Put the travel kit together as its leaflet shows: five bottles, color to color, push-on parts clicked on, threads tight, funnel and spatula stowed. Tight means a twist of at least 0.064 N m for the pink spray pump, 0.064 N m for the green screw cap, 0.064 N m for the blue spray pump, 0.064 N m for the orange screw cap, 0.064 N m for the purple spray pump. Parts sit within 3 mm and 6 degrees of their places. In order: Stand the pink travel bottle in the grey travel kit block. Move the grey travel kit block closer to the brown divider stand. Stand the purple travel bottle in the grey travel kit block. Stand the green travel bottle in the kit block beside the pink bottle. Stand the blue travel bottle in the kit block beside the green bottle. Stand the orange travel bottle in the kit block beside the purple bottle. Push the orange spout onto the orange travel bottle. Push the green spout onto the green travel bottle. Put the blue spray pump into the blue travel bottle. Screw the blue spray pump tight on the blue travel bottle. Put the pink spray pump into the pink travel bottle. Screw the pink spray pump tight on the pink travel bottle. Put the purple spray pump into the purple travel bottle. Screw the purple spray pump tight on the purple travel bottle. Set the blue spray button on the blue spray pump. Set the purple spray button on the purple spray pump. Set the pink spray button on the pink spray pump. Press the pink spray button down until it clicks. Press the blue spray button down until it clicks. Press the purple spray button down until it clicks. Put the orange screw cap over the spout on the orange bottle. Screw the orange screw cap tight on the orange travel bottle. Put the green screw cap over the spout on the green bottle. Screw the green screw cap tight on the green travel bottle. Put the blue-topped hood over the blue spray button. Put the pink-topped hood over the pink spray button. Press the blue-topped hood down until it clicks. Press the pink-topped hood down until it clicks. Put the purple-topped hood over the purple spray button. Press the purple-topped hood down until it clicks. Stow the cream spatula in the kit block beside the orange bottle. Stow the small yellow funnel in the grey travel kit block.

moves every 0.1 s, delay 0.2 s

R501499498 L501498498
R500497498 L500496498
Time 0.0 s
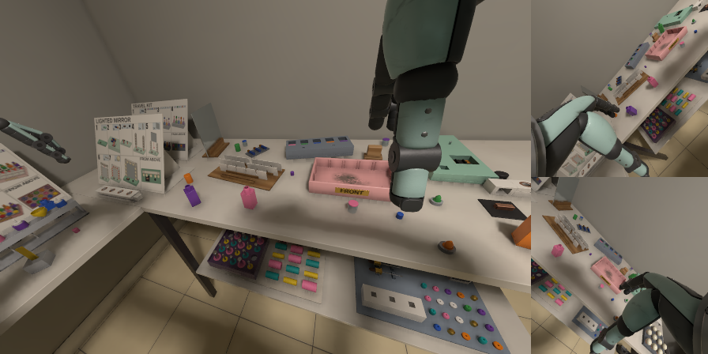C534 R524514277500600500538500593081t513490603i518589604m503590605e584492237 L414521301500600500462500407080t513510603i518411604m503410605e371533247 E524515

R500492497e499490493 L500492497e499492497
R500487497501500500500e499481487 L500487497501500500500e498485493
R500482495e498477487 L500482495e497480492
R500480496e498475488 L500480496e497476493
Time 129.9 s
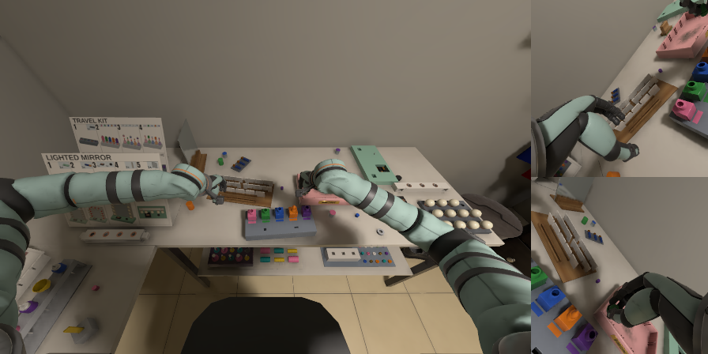C547 R536623348501600500485500599005t513531604i520548605m505549605e602592285 L465621342500600500481500402043t513489605i520433606m506433605e393559290 E500545

R452504489500496501500
R458510490500497500500
R471518493
R485525495
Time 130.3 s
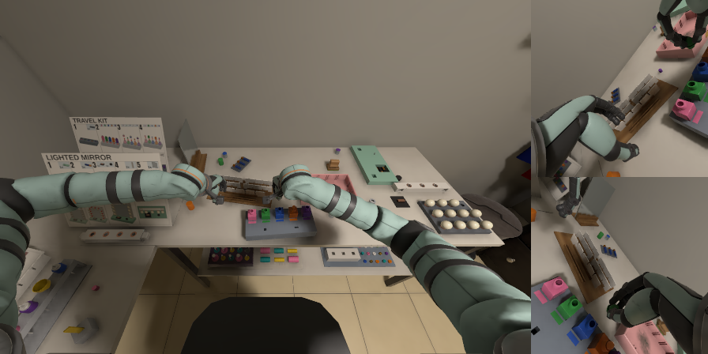C547 R513624343500600500480500598005t513531604i520548605m505549605e585596291 L465621342500600500481500402043t513489605i520433606m506433605e394559290 E500545

R495524497
R500518499
R501509499
hold
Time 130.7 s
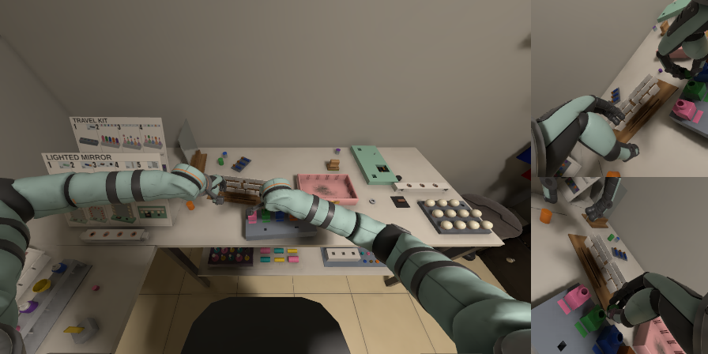C547 R505634341501600500479500598005t513531604i520548605m505549605e578600290 L466621342500600500481500402043t513489605i520433606m506433605e394559290 E500545

hold
hold
hold
Rt499507498i499496498m500497499
hold
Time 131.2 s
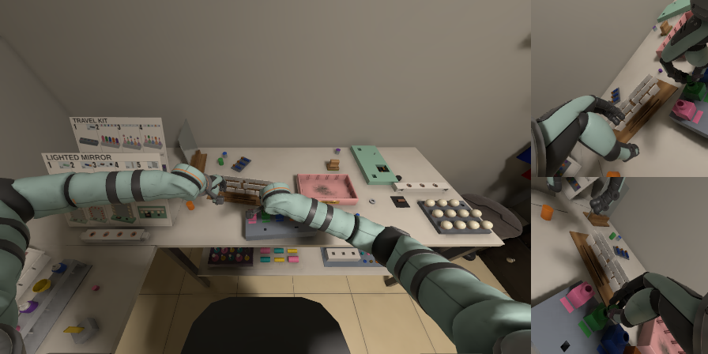C547 R504637341500600500479500598005t513531604i520548605m505549605e578601289 L465621342500600500481500402043t513489605i520433606m506433605e394559290 E500545

hold
hold
hold
R502499499
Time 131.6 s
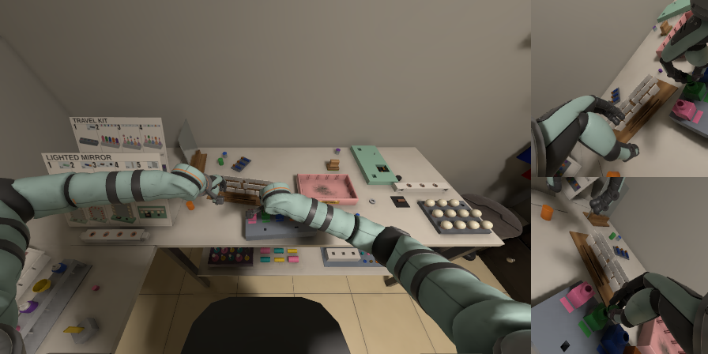C547 R504637341500600500479500598005t512531604i520547605m505549605e578601289 L465621342500600500481500402043t513489605i520433606m506433605e394559290 E500545

hold
hold
hold
hold
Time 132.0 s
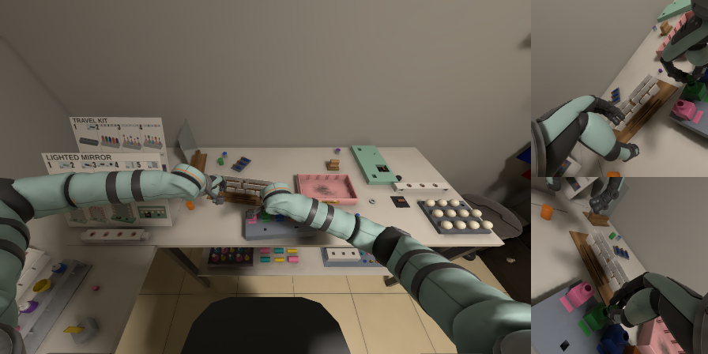C547 R505637341500600500479500598005t512531604i520547605m505549605e578601289 L465621342500600500481500402043t513489605i520433606m506433605e394559290 E500545

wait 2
R501501499503499500500t501508497i499497499m500496498
R502502499505499501500m500495498
R502502499504500501500
R501503499t501508498
R500503499
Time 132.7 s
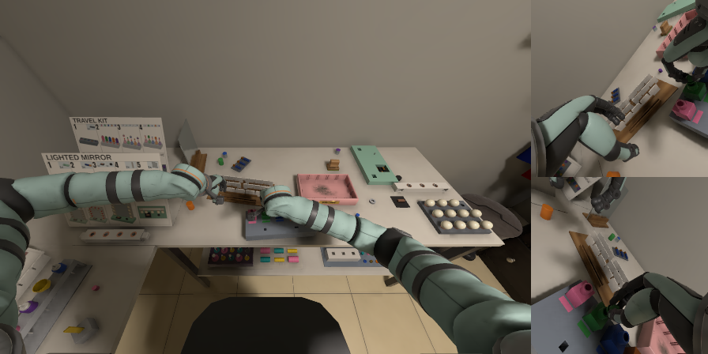C547 R505638341500600505478496597004t512531604i520548605m505549605e580602288 L465621342500600500481500402043t513489605i520433606m506433605e394559290 E500545

R500502499
R500502499
R501503499t500506498m500497499e500498502
Rt500507498
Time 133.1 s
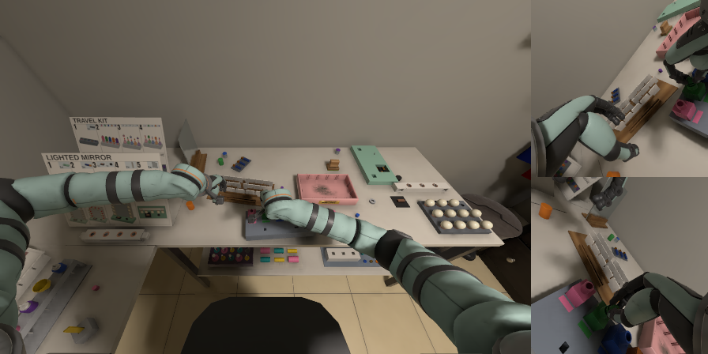C547 R505639342500600505478495597004t512531605i520548605m505548605e580602288 L465621342500600500481500402043t513489605i520433606m506433605e394559290 E500545

Rt500508498m500496499
hold
hold
R500504499
R500506499
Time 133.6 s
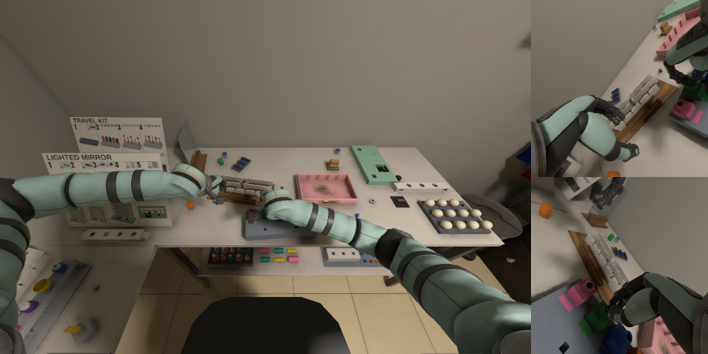C547 R505640342500600505478495597004t512531605i520548605m505548605e580602289 L465621342500600500481500402043t513489605i520433606m506433605e394559291 E500545

R501506498
R501508498
R500509498
R500509499
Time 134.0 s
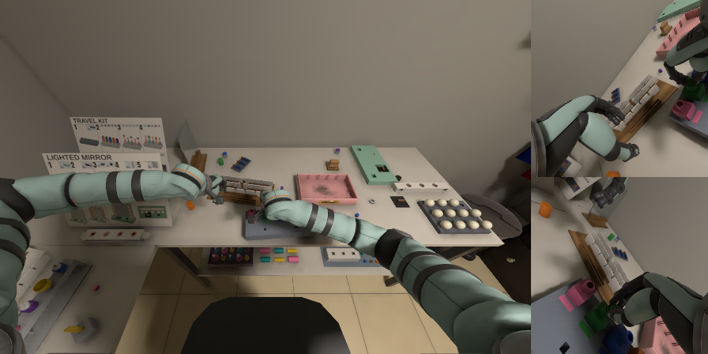C547 R505640342500600506478494597004t512531605i520547605m505548605e580602289 L465621342500600500481501402043t513489605i520433606m506433605e393559291 E500545

R501510498
R501511498t501509497
R501512499
hold
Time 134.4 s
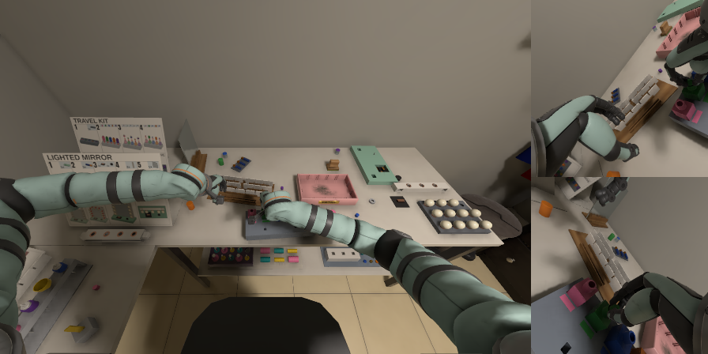C547 R505641343500600506478494597004t512531605i520547605m505548604e579602289 L465621342500600501481501402043t513489605i520433606m506433605e394560291 E500545

hold
R501507498
R501504498
R501500498
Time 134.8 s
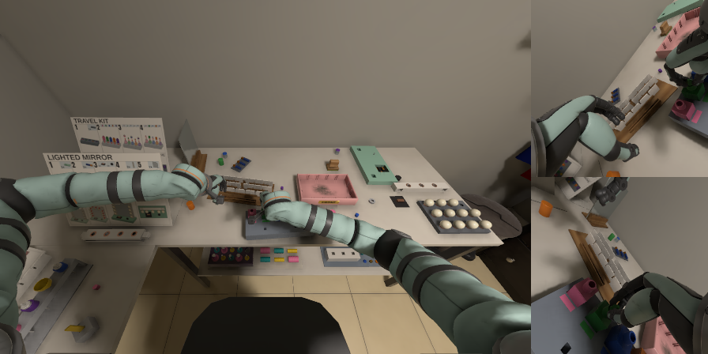C547 R505642343500600506478494597004t512530605i520547604m505548604e579602289 L465621342500600501481501402043t513489605i520433606m506433605e394560292 E500545

R501497498i500498500m500497500
R501494498t501508497
R501491498t501508498
Ri499496499
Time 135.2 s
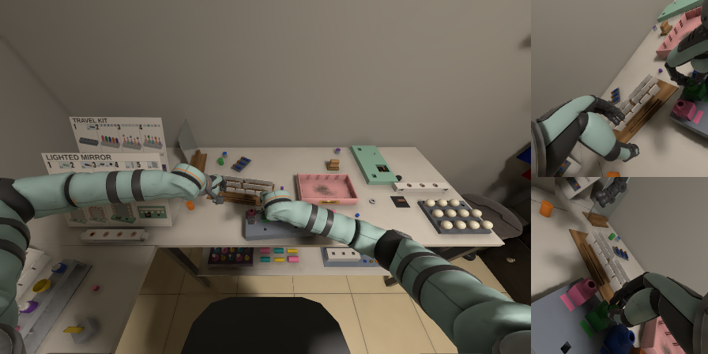C547 R505641341500600505478495597005t512531605i520548605m505548605e580602288 L465621342500600500482500402043t513489605i520433606m506433605e394559290 E500545

R501496499
hold
hold
hold
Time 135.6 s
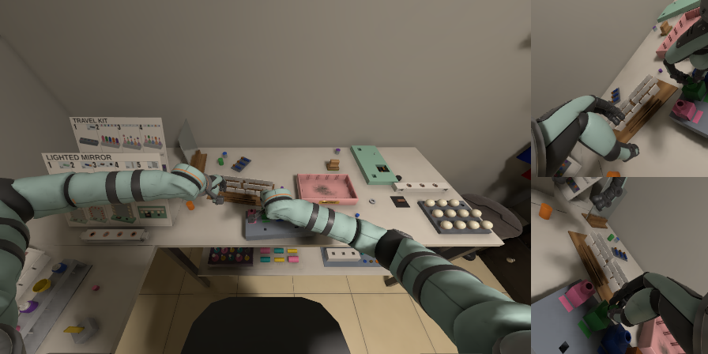C547 R505639342500600505478495597005t513531605i520548605m505548605e580602288 L465621342500600500481500402043t513489605i520433606m506433605e394559290 E500545

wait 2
R500501499
R500503499
R501504499500501500500
R501503499t500505498i500498499
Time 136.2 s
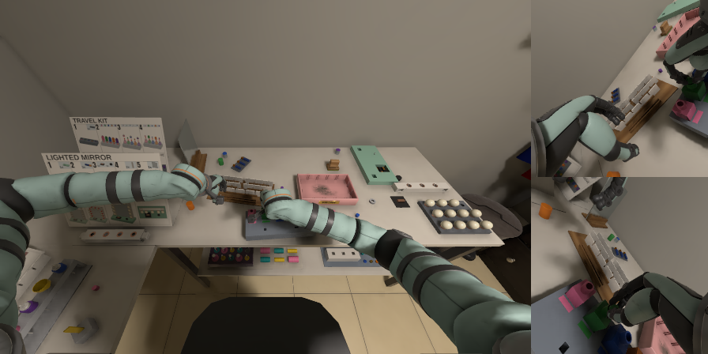C547 R505640342500600505478495597005t513531605i520548605m505548605e580602288 L465621342500600500481500402043t513489605i520433606m506433605e394559290 E500545

R501501499t500502500i500499500m500499500
Rt500499500i500501500m500501500
Rt500499500i500502500m500502500
Rt500498500i500502500m500503500
Rt500498500i500503500m500503500
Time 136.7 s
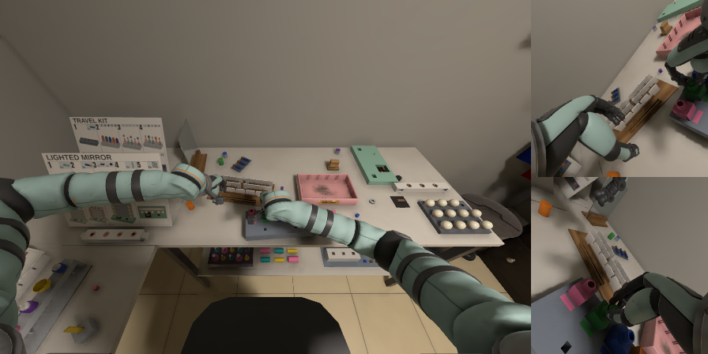C547 R505641342500600505479495598007t512529605i520548606m505549605e579602288 L465621342500600500481500402043t513489605i520433606m506433605e394559290 E500545

Rt500494500i500506500m500507501
R500499499t500492500i500508500m500511501
Rt500494499m500507500
Rm500502500
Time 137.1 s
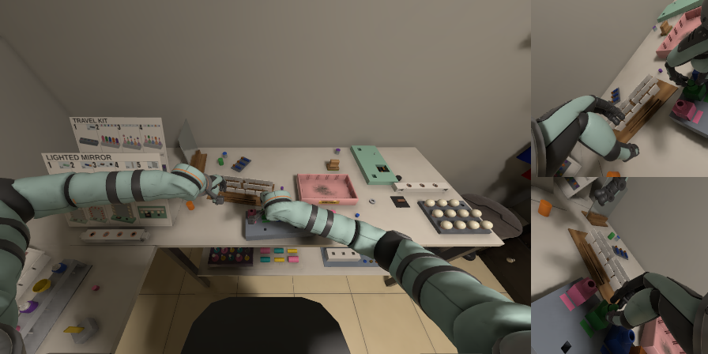C547 R505641342500600505479495598015t512526605i520553605m505554605e579602287 L465621342500600500481500402043t513489605i520433606m506433605e394559290 E500545

hold
hold
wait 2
R501489499e501495505 L500490499
R502478499 L496482499t500498500i500501500
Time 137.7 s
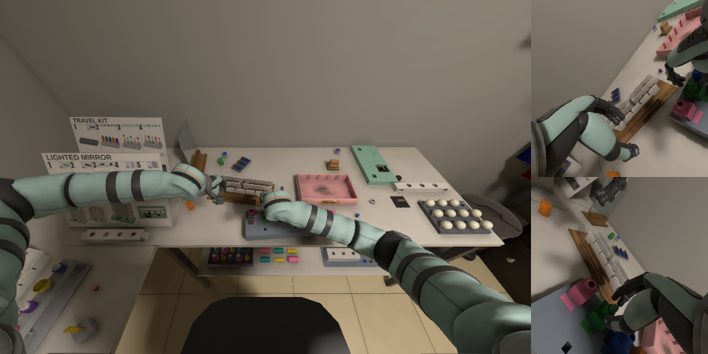C547 R505641342500600505479495598024t512521604i520558606m505558606e579603288 L465621342500600500481500402043t513489605i520433606m506433605e394559290 E500545

R510473499499500499500 L486482498500502500500i500502500m500502500
R520472498 L474485498500505500500t500499500
R534476498499501500500 L461490498500508500500m500501500
R547482499498502500500 L452495497499509501500
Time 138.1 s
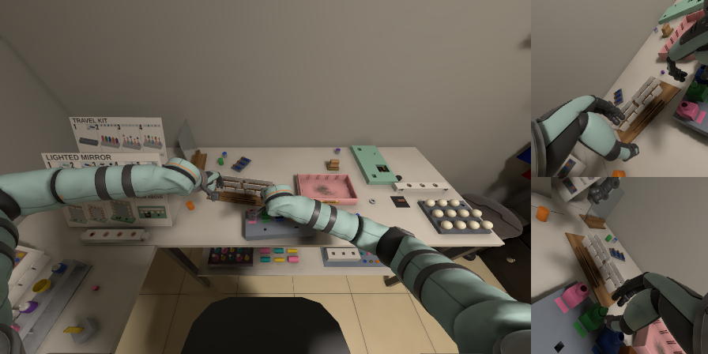C547 R507634341500600505479496598024t512521604i520558606m505558606e581600289 L462615341500600500480501402042t513487605i520433606m506433605e391555288 E500545

R552486499498502500500e542487490 L449498497499509501500
R552487499498502500500e542484488 L449499498500509500500
R548488499 L449499498500510500500
R542489499498501499500 L449499497500510500500
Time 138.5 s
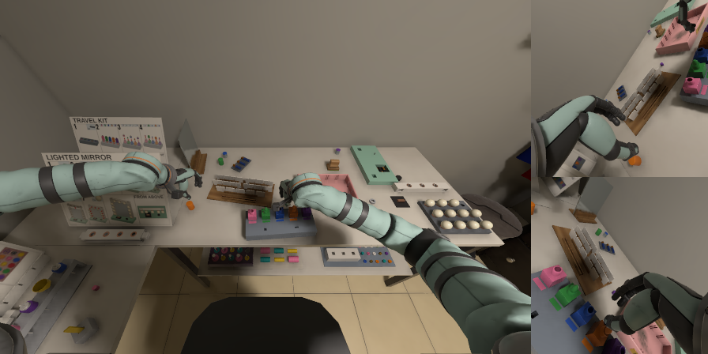C547 R528624341500600502481498598024t512521604i520558606m505558606e601594284 L439613341500600500466500406040t513487605i520434606m506434605e378545270 E500545

R532492499 L449499497500510501500
R521493500499501500500 L449498497500510501500
R511496500 L449498494500510500500
L450498490500510500500
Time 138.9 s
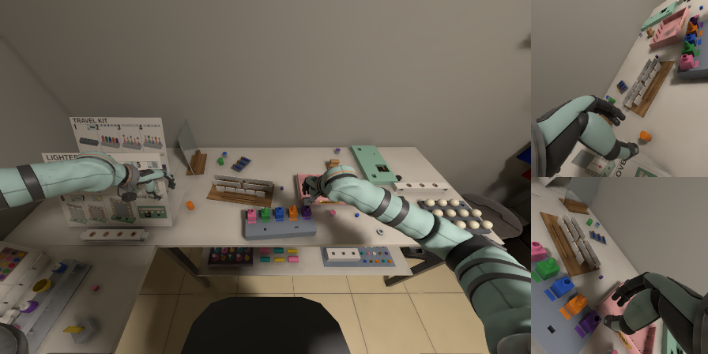C547 R544621341500600500482500598024t512521604i520558606m505558606e612589280 L416613340500600500452500412040t513487605i520434606m506434605e374539259 E500545

L452498484500511501500
L454498478500511501500
L457498473500511500500
L462498470500510500500
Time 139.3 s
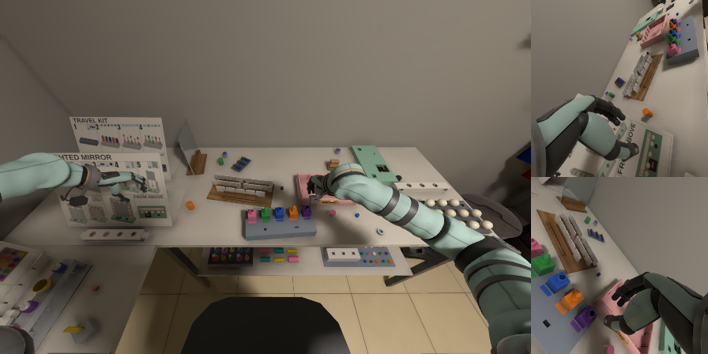C547 R546620341500600500483501599024t512521604i520558606m505558606e613589279 L396613336500600500441500419040t513487605i520434606m506434605e373538253 E500545

L472498475500507500500
L481498481500505500500
R501499499 L486499485499505501500e499501493
L486499485499504501500e497509491
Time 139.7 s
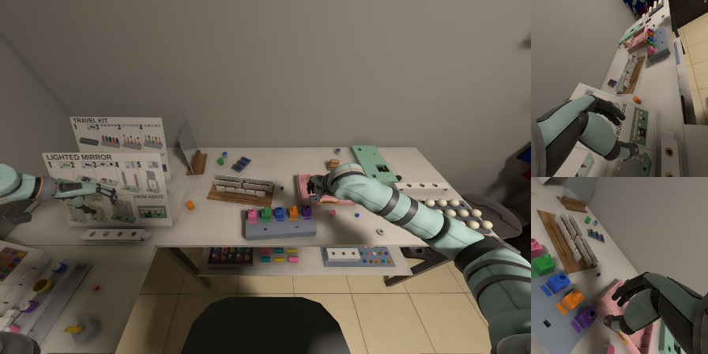C547 R546620341500600500483500599024t512521604i520558606m505558606e613589279 L379613325500600500430500428040t513487605i520434606m506434605e372536246 E500545

L483499482500505500500e496514487
L478499476500506500500e496516484
L473498472500507500500e497517480
L469498469500508500500e497520482
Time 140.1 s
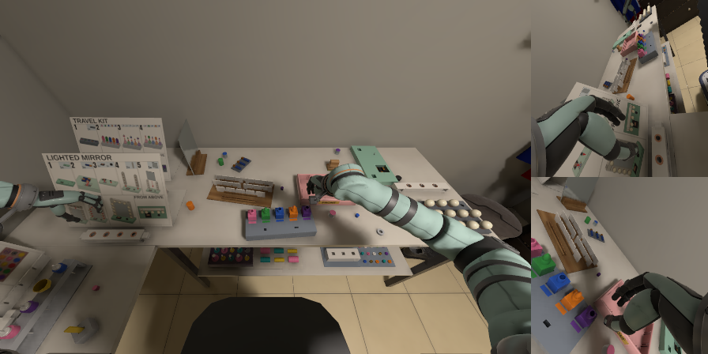C547 R546621341500600499483501599024t512521604i520558606m505558606e612589279 L372613318500600500425500434040t513487605i520434606m506434605e371538242 E500545

L465498465500508500500e498520483
L465500464499509501500e499522486
L465503465499509501500e499525494
L471513472499507500500e501529500
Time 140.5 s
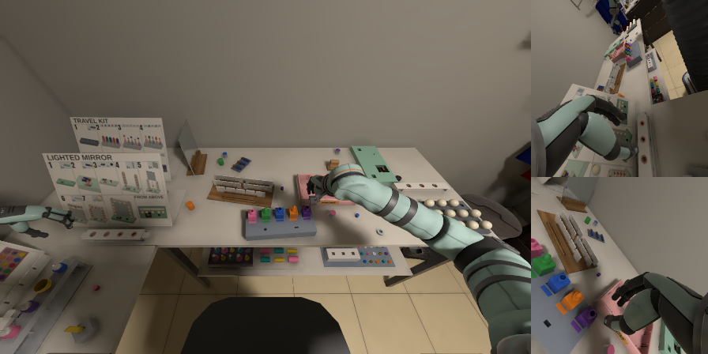C547 R546620341500600500483501599024t512521604i520558606m505558606e613589279 L358613305500600500418501443040t513487605i520434606m506434605e370546234 E500545

L481527481500505500500e503538504
L491535490500503501500e505540506
L499537497499502501500e507539510
L502531500e508532510
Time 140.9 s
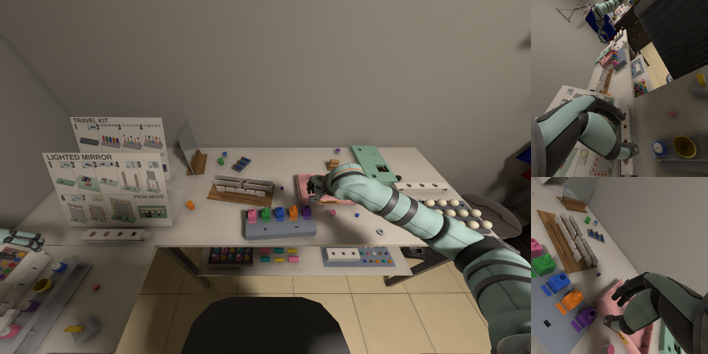C547 R546620342500600500483500599024t512521604i520558606m505558606e613589279 L344622292500600501412501453040t513487605i520434606m506434605e371564233 E500545

L502521500e506521508
L502511500
hold
hold
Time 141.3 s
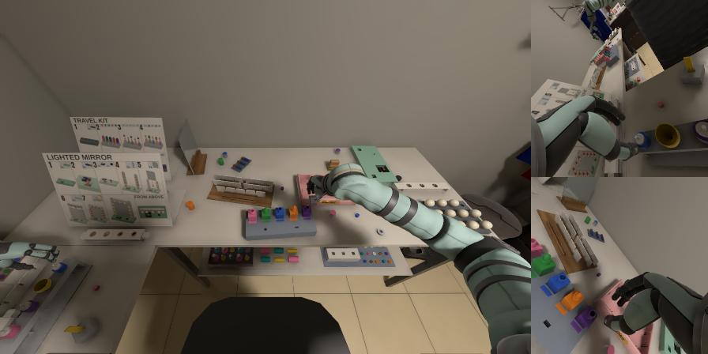C547 R546621342500600500483501599024t512521604i520558606m505558606e613589279 L344634291500600500411500454040t513487605i520434606m506434605e373573236 E500545

hold
hold
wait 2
L502498499
L503498499
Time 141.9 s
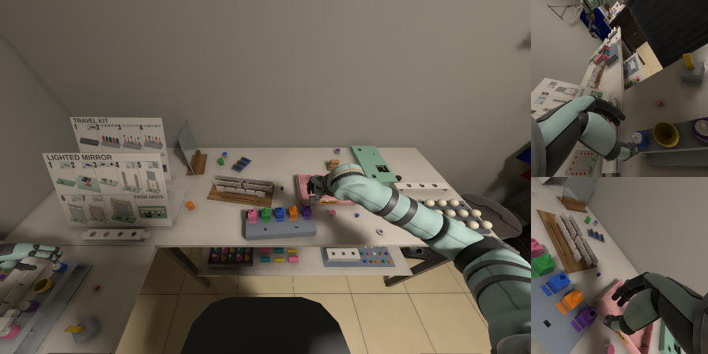C547 R546621342500600500483501599024t512521604i520558606m505558606e613589279 L344635292500600500411499454040t513487605i520434606m506434605e373574236 E500545

hold
hold
L500505501
L500513502
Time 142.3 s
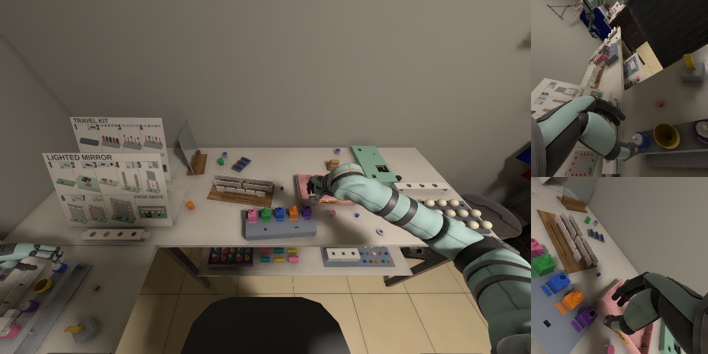C547 R546621342500600500483501599024t512521604i520558606m505558606e612589279 L344635292500600499411499454040t513487605i520434606m506434605e373574236 E500545

L500518501
L501519500501500500500
L501516499
L501513499
